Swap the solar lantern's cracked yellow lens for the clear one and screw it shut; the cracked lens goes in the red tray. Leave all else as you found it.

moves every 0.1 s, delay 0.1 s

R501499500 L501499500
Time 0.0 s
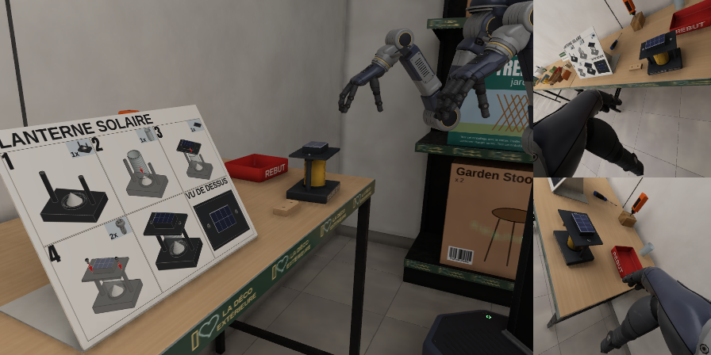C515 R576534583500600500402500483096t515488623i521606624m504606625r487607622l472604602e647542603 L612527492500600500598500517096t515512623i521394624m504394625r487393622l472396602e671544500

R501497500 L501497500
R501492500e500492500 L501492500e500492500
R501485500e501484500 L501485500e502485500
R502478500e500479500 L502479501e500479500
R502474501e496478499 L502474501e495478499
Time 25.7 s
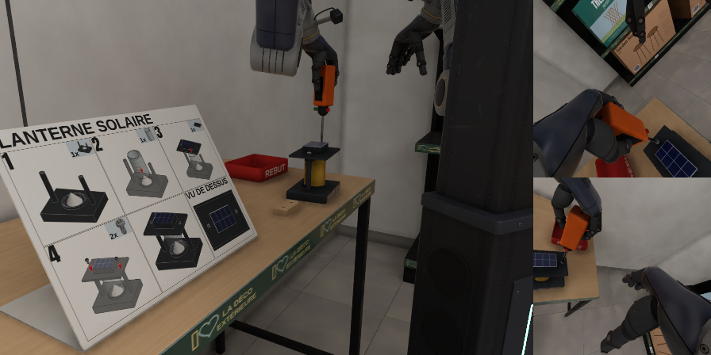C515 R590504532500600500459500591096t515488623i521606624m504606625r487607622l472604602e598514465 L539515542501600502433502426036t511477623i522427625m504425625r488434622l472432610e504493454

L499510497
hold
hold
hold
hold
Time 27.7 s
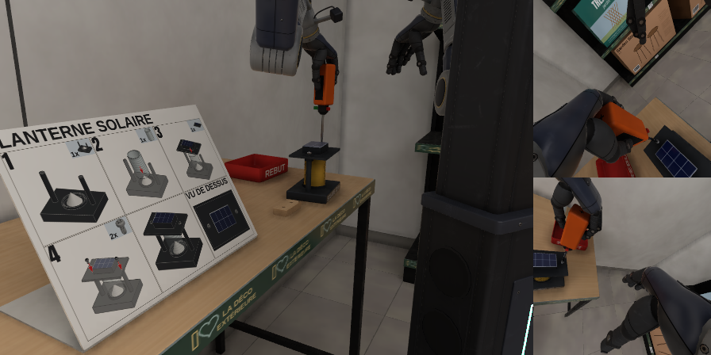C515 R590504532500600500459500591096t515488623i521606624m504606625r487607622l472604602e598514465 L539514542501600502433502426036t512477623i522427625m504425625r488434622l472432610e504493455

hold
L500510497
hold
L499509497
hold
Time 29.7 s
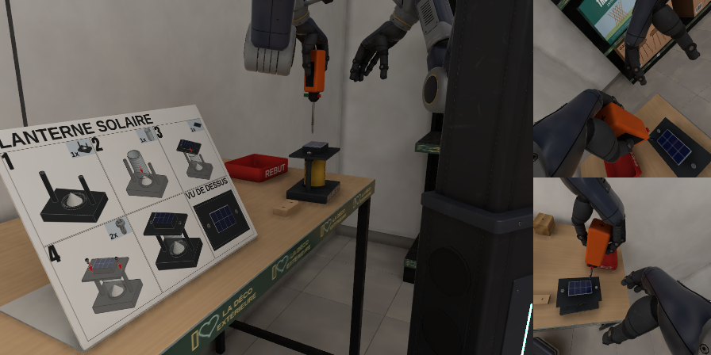C515 R563507531480596479445507583088t515497625i521599626m504600626r488600622l472600605e594513469 L529505537500600501436501423036t513477624i522427626m504426626r488434622l472432610e501493455

R449506497490492512500t500498500i500501500m500499500 L453499477500495500500
R449506497489492512500t500494498 L454499477499495500500t502469490
R449506497489492513500 L454499476499495500500
R449506497489492513500 L455499476500496500500
R449506497490492513500 L456499477500496500500
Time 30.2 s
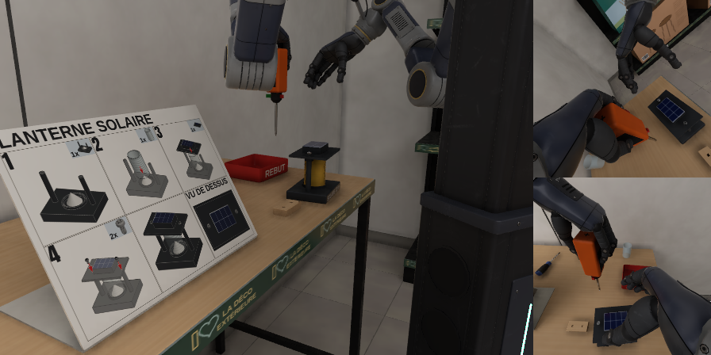C515 R534510529465582455430509571089t515495624i521599626m504599625r488600622l472600605e587510473 L504505526500600501444501417036t512477624i522427626m504426626r488434622l472432610e492500446

R449507497490492513500 L459498479500495501500
R449507497490492512500 L468499484499496501500
R449507497490493512500 L480499489
R450507498490493512500 L492499495
R454506498490493512500 L499498498500500500500
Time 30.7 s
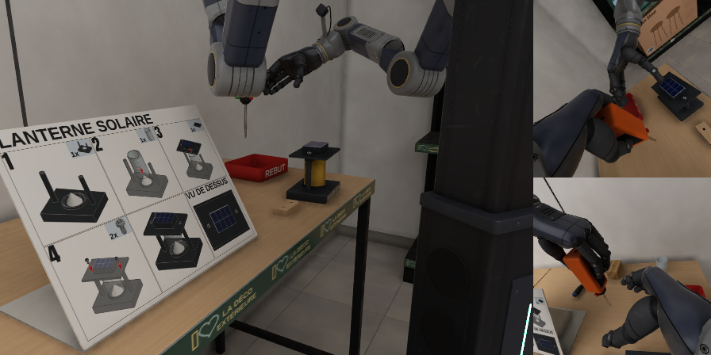C515 R506513528458562434418505557090t515494624i521599626m504599625r488600622l472600605e579505478 L486505518500600501449500414036t512477624i522427626m504426626r488434622l472432610e486503441

R465504498493495509500 L501498499
R477503498496498506500
R490501499498499503500
R498500498
R501499499
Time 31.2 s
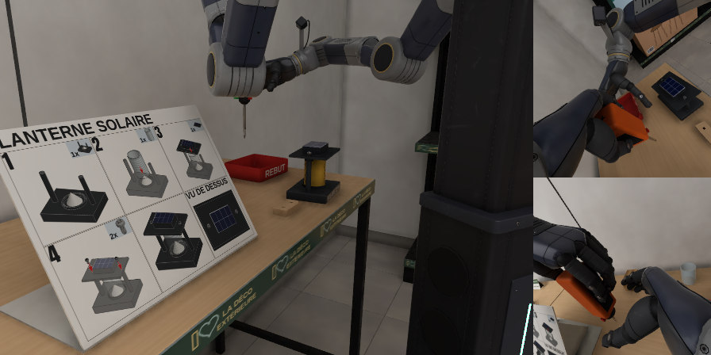C515 R491515527456550425414501551090t515494624i521599626m504599625r488600622l472600605e571498484 L486504518500600500449500414036t512477624i522427626m504426626r488434622l472432610e486503441

hold
hold
hold
L501499499
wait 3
R499504492500502500500 L501498499
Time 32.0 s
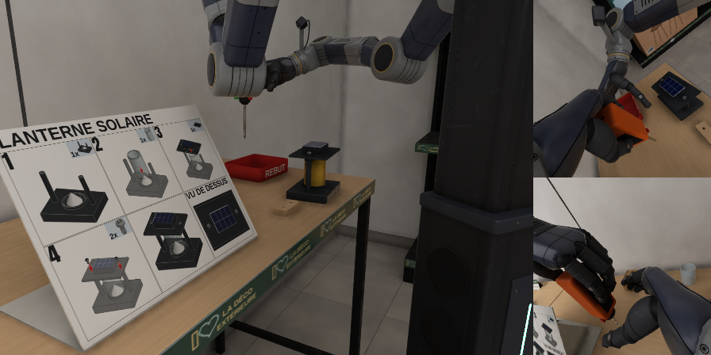C515 R491515527456550425414500551090t515494624i521599626m504599625r488600622l472600605e571498484 L486505518500600500449500414036t512477624i522427626m504426626r488434622l472432610e486503441

R497510486500504500500
R496514480500504500500
R498514478500504501500
R504510481500503501500
R510504486500502500500
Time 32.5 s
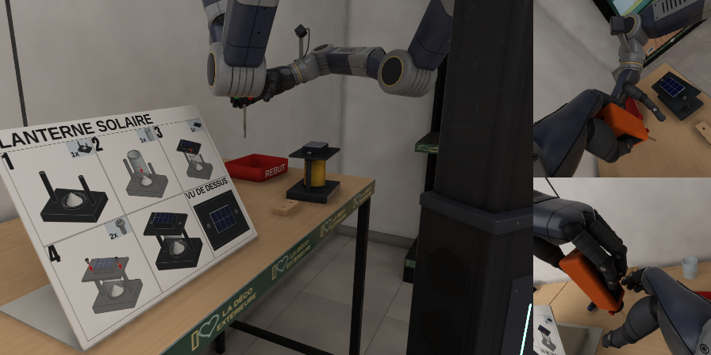C515 R490521519451550428417500556090t515494624i521599626m504599625r488600622l472600605e573505475 L486505518500600500449500414036t512477624i522427626m504426626r488434622l472432610e486502441

R512500491
R511500492
R510499493i500498500
R507499495i500496500
R499499500i501494501 L500499499
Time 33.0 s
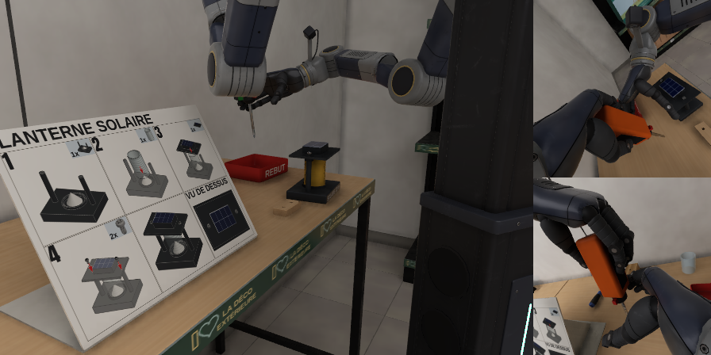C515 R494521515450550429418500558092t515494624i521603625m504599625r488600622l472600605e577509469 L487504518500600500448500414036t512477624i522427625m504425626r488434622l472432610e486502441

R491499505
R487499508i501494501
R487499508i500495501
R492499504i500498501
R498499500i500502500
